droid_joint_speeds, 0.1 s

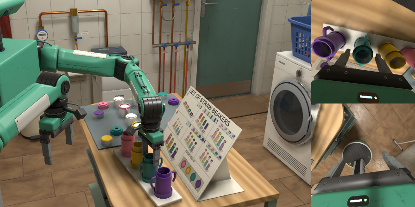R joints 99 68 -81 140 -74 99 -94, 362 -269 269, 0 0 -100, -21 -98 0, 110. L joints 82 14 -89 84 82 -88 105, 608 -18 104, 0 0 -100, -58 82 0, 74. Torso joints 647. Base. Camera 736 -1224 873, -8 91 -41, 99 10 2

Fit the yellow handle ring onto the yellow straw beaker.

[0.00, 0.00, 0.00, 0.00, 0.00, 0.00, 0.00, 0.00, 0.12, 0.13, 0.10, 0.18, 0.08, -0.12, -0.09, 0.33, 0.000, 0.000, 0.000, 0.00]
